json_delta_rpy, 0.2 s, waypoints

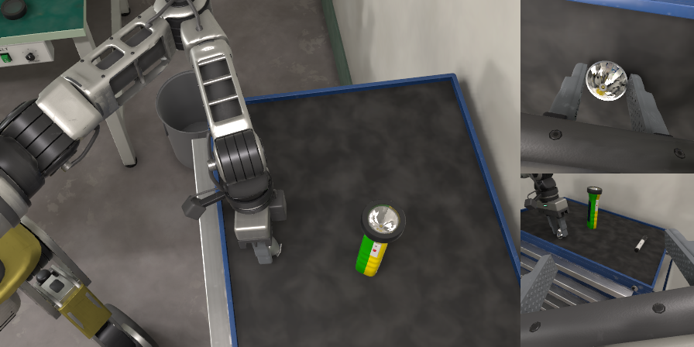R 362 -95 1194, 33 94 -9, 89 -28 36, 110. L 352 347 985, 23 -6 -97, -59 79 -19, 41. Camera 606 36 1941, -31 37 -88, 79 61 -2

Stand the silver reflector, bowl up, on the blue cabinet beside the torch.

{"left": {"position": {"x": 0.7, "y": -0.6, "z": 8.0}, "rotation": {"roll": -0.7, "pitch": -0.1, "yaw": 1.5}, "grip": 0.32}}
